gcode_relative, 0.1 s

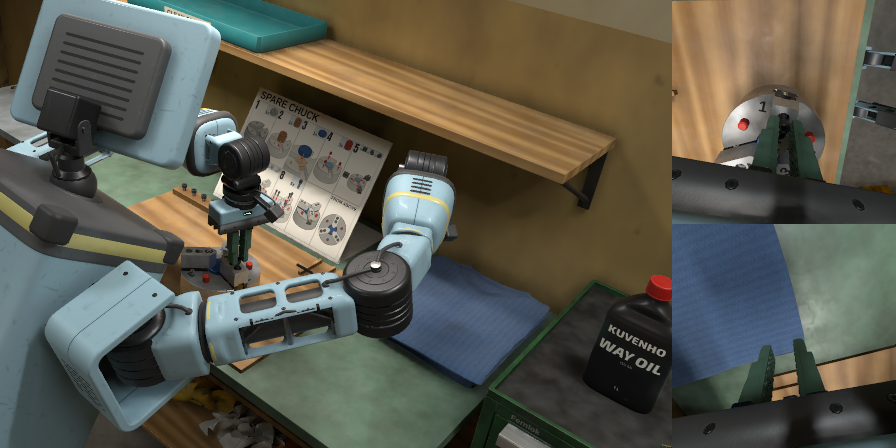R 600 -337 161, 0 -1 -100, -100 3 0, 22. L 421 -72 136, 0 0 -100, -98 21 0, 12. Base. Camera -377 -901 893, 69 52 -50, 65 -75 11

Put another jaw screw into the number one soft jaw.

T2 G91 G1 X0.0 Y0.0 Z-1.3 A0.0 B0.0 C0.0 S0.0
